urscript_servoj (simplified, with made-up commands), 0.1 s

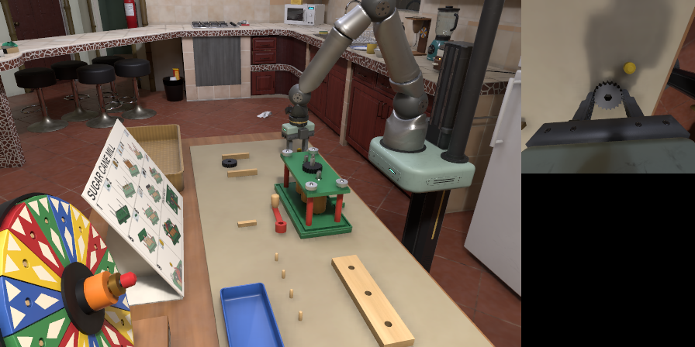R joints -18 27 -29 127 25 32 47, 434 -54 28, 0 0 -100, -98 -21 0, 49. Torso joints 507. Base. Camera 854 1173 592, -20 -87 -45, -98 22 1
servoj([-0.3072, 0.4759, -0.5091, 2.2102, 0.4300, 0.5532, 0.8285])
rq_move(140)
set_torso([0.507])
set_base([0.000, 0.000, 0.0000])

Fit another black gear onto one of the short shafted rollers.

servoj([-0.3633, 0.4302, -0.5497, 2.1989, 0.3834, 0.6081, 0.8894])
rq_move(164)
